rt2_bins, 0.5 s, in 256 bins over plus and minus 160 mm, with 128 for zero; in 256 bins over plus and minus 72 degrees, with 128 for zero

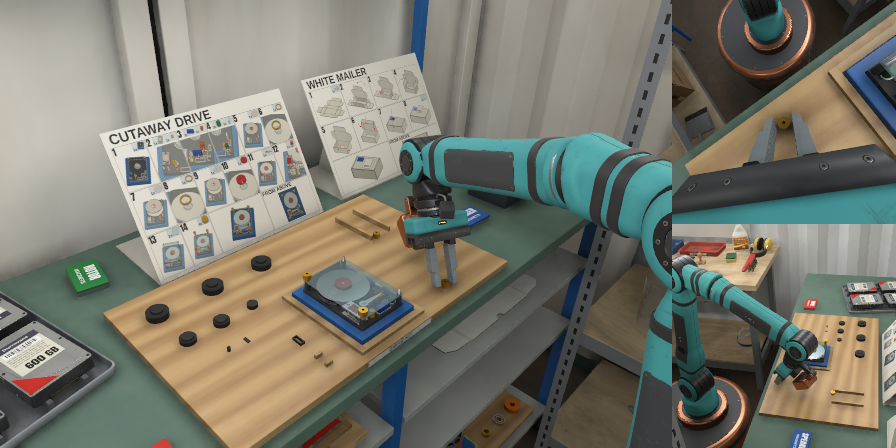R 494 -259 32, -39 26 -89, 56 83 0, 24. Base. Camera 170 556 647, 50 -71 -51, -81 -58 1

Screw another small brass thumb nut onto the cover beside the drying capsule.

0 128 129 136 128 128 128 206 128 128 128
